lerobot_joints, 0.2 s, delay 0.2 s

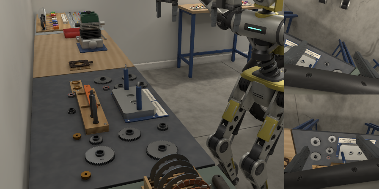R joints -17 130 39 97 -50 99 -150, 378 -315 343, 0 0 -100, 0 100 0, 110. L joints 136 18 -96 92 -46 97 -105, 341 22 352, 0 0 -100, 0 100 0, 110. Torso joints 373. Base. Camera 1340 906 648, -50 -75 -42, -83 56 -1
{"right_j1.pos": -17.1, "right_j2.pos": 130.3, "right_j3.pos": 38.6, "right_j4.pos": 96.5, "right_j5.pos": -49.7, "right_j6.pos": 98.7, "right_j7.pos": -150.4, "right_grip.pos": 100, "left_j1.pos": 135.9, "left_j2.pos": 17.6, "left_j3.pos": -95.9, "left_j4.pos": 92.2, "left_j5.pos": -46.0, "left_j6.pos": 96.8, "left_j7.pos": -105.1, "left_grip.pos": 100, "t1.pos": 372.9, "forward.pos": 0.0, "left.pos": 0.0, "turn_left.pos": 0.0}

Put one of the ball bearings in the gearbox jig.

{"right_j1.pos": -17.6, "right_j2.pos": 130.5, "right_j3.pos": 38.6, "right_j4.pos": 96.1, "right_j5.pos": -49.7, "right_j6.pos": 98.7, "right_j7.pos": -150.7, "right_grip.pos": 100, "left_j1.pos": 135.7, "left_j2.pos": 17.4, "left_j3.pos": -96.0, "left_j4.pos": 91.7, "left_j5.pos": -46.1, "left_j6.pos": 96.9, "left_j7.pos": -105.3, "left_grip.pos": 100, "t1.pos": 372.9, "forward.pos": 24.8, "left.pos": -0.1, "turn_left.pos": -1.8}
